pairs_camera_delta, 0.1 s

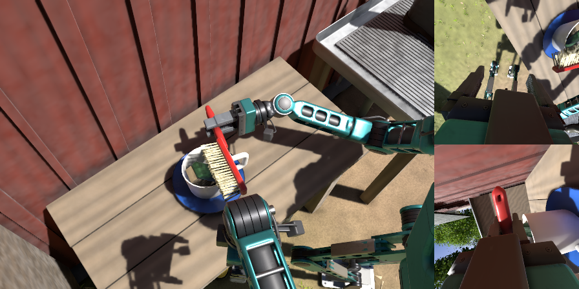R -20 -45 1043, -94 30 -15, 4 53 85, 26. L 45 212 774, 0 49 87, 11 -87 48, 94. Camera 1050, 0 -48 -87

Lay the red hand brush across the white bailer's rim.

R: position x=+0 y=+1 z=+2 rotation rx=-0.9 ry=-0.6 rz=+0.3 grip=-26 | L: position x=+0 y=+0 z=+0
